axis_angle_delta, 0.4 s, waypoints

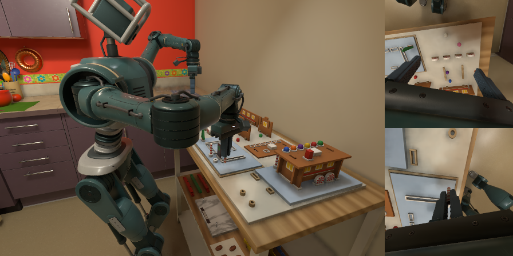R 439 -150 105, 1 0 -100, -76 -65 0, 7. L 314 273 248, 0 0 -100, 0 100 0, 110. Base. Camera 336 -751 446, -2 92 -38, 100 2 0

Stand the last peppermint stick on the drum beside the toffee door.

right position: -2.6 6.3 -1.3; rotation: 0.59 0.81 -0.02 0.3; gripper: 0.4
left position: 0.0 0.0 0.0
base: 0.0 0.0 0.0
